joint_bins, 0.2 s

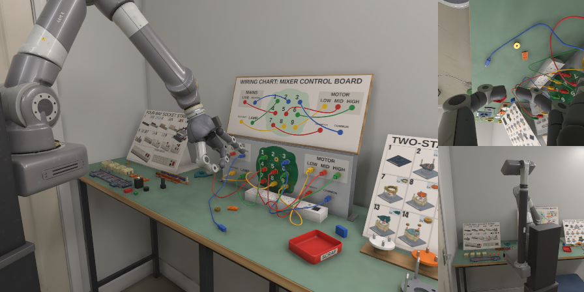R joints -5 27 -53 130 18 17 -62, 370 -385 157, 6 -41 -91, 99 -5 9, 16, tips 0 -21 157, 30 125 156, 0 19 160, -30 125 157. Torso joints 824. Base. Camera -404 -715 416, 90 39 -22, 39 -92 -1

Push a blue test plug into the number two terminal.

118 143 116 129 136 128 150 28 128 128 128 128 128 128 128 128 128 128 128 128 128 128 128 128
